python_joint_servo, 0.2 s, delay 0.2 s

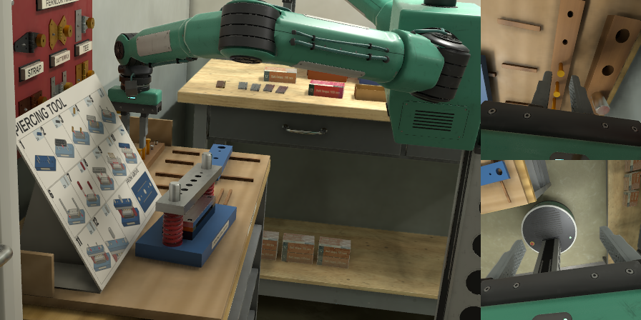R joints 119 51 -86 124 -59 101 -104, 409 -203 341, 0 1 -100, 0 -100 -1, 110. L joints 102 30 -114 78 -76 75 -45, 698 204 102, 0 0 -100, 100 2 0, 26. Torso joints 616. Base. Camera 253 1670 566, 13 -94 -31, -99 -16 6
right.servo_j([2.085, 0.896, -1.502, 2.159, -1.038, 1.763, -1.813])
right.gripper.move(0.110)
left.servo_j([1.782, 0.529, -1.987, 1.355, -1.322, 1.313, -0.790])
left.gripper.move(0.026)
torso.move(0.616)
base.move(0.000, 0.000, 0.000)

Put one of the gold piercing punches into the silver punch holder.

left.servo_j([1.752, 0.525, -1.994, 1.350, -1.339, 1.286, -0.779])
